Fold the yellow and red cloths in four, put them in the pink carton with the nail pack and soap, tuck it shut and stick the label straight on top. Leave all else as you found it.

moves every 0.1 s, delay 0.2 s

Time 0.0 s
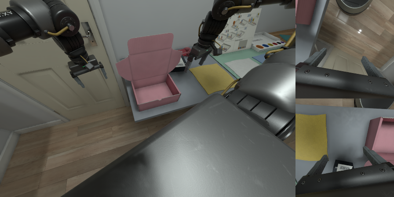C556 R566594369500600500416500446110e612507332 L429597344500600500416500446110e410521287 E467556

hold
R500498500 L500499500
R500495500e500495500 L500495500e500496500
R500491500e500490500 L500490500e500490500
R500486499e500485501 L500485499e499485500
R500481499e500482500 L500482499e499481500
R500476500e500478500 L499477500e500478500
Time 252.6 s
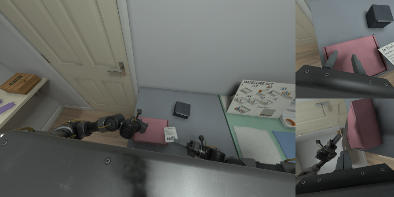C556 R539661284412521543518598491000e645600241 L494666314532582547583500444044e402629286 E508556

R473502530500506499500e480520519 Le501500501
R473504523500505499500
R476509515500504500500
R480515505500502500500 L500499499
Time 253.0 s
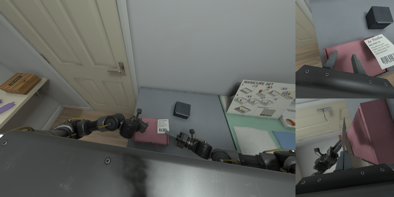C556 R529661294415521548518598489000e636608248 L494666314532582548583500444044e402628287 E508556

R484520496
R489522490
R493520488
R496518487 L513501498e512501507
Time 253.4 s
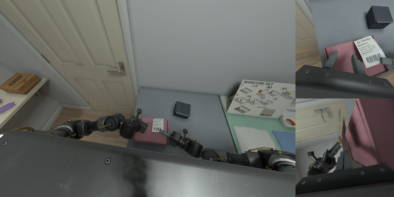C556 R520668297417521551518598489000e629616251 L494666314532582548583500444044e402628287 E508556

R499517488 L534504497e532503517
R499513491 L548507497e547503524
R501507497 L550509498e550500524
R501502499 L540513497e540492528
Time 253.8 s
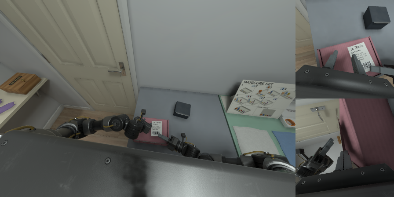C556 R518674293417521551518598489000e625621248 L500666313532582548583500444044e408629290 E508556

L522518497e526482533
L506517499
hold
hold
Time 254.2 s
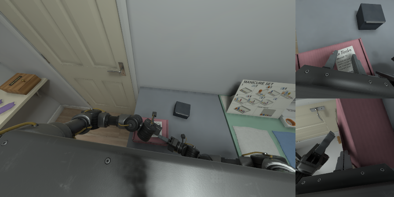C556 R518676292417521551518598489000e624621247 L516673312532582548583501444044e423626302 E508556

hold
hold
L500501500
L500503500
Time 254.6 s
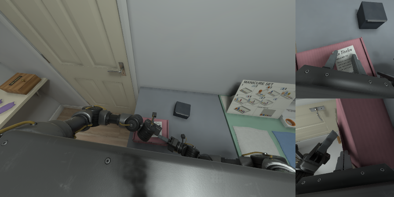C556 R518676292417521551518598489000e624621247 L516674312532582548583500444044e425623305 E508556

L500505500
L500506500
L500506500
L500506500
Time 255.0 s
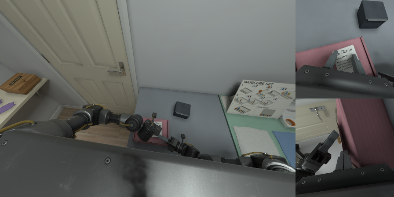C556 R518676292417521551518598489000e624621247 L516675312532582548583500444044e425622307 E508556

L499506500
L499505500
L499505500
L499505499
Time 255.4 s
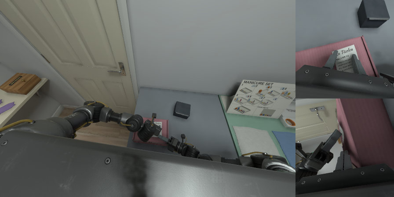C556 R518676292417521551518598489000e624621247 L516677313532582548583500444044e426619310 E508556

L499504500
L499504500
R500500500 L500500500500500500500
hold
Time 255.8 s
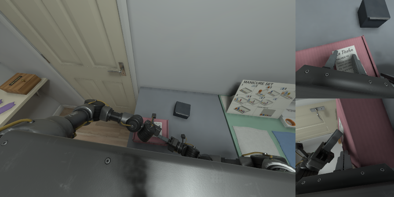C556 R518676292417521551518598489000e624621247 L516678313533582548583500444043e427618312 E508556

hold
hold
hold
hold
L499502499500501501500
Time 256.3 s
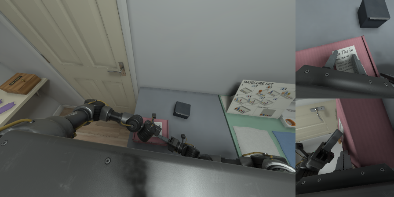C556 R518676292417521551518598489000e624621247 L516678312533582548583500444044e427618312 E508556

L499503499
hold
hold
hold
R500498500500500500514
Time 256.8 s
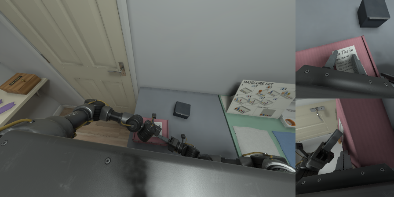C556 R518676292417521551518598489000e624621247 L516678313533581548582500443044e427618312 E508556

R500497500500500500513
R500496500
R500497500
R500497501
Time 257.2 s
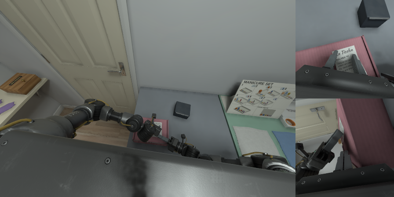C556 R518676292417521551518598489001e624621247 L516678312533581548582500443043e427618312 E508556

R500497499
R503497495
R506498489
R508499486
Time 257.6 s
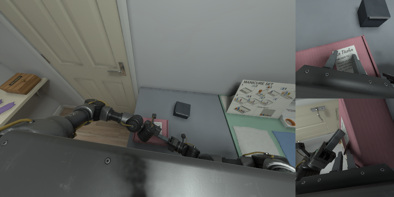C556 R518674292417521551518598489013e625621247 L516678312532582548582501443044e427618312 E508556

R509500486
R509499487
R510497488
R516494489
